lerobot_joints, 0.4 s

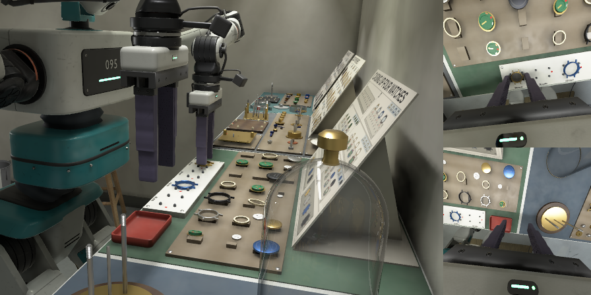R joints 141 57 -124 103 -63 94 -146, 419 -317 143, 0 0 -100, 8 -100 0, 60. L joints 114 33 -104 123 107 -79 90, 341 102 30, 0 0 -100, 7 -100 0, 43. Torso joints 268. Base. Camera 675 -837 332, -29 92 -27, 95 31 4
{"right_j1.pos": 140.7, "right_j2.pos": 56.7, "right_j3.pos": -124.4, "right_j4.pos": 102.6, "right_j5.pos": -62.9, "right_j6.pos": 94.3, "right_j7.pos": -145.8, "right_grip.pos": 47, "left_j1.pos": 114.4, "left_j2.pos": 33.4, "left_j3.pos": -104.4, "left_j4.pos": 123.1, "left_j5.pos": 106.8, "left_j6.pos": -78.7, "left_j7.pos": 89.6, "left_grip.pos": 34, "t1.pos": 267.9, "forward.pos": 0.0, "left.pos": 0.0, "turn_left.pos": 0.0}

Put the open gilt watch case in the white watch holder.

{"right_j1.pos": 140.7, "right_j2.pos": 56.7, "right_j3.pos": -124.4, "right_j4.pos": 102.7, "right_j5.pos": -62.9, "right_j6.pos": 94.3, "right_j7.pos": -145.8, "right_grip.pos": 47, "left_j1.pos": 114.5, "left_j2.pos": 33.6, "left_j3.pos": -104.3, "left_j4.pos": 123.1, "left_j5.pos": 107.1, "left_j6.pos": -79.0, "left_j7.pos": 89.5, "left_grip.pos": 18, "t1.pos": 267.9, "forward.pos": 0.1, "left.pos": -0.1, "turn_left.pos": 0.0}
